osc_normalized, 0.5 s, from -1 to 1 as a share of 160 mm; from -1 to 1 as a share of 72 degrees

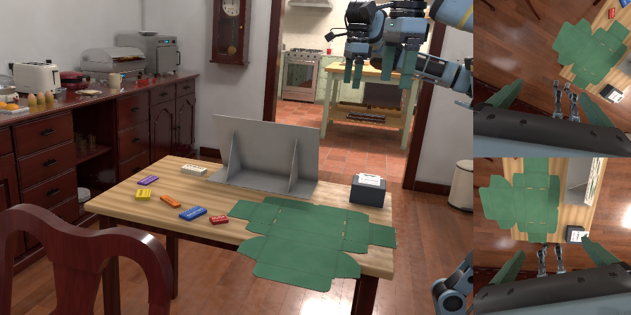R 520 -137 454, 0 0 -100, 0 -100 0, 110. L 540 304 521, 0 0 -100, 0 -100 0, 110. Base. Camera 846 1183 619, 1 -95 -32, -100 -3 5

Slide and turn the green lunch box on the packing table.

[0.076, 0.064, -0.347, -0.003, -0.016, -0.033, -0.18, -0.107, -0.231, -0.295, 0.000, 0.000, -0.020, -0.27, 0.000, 0.000, 0.000]
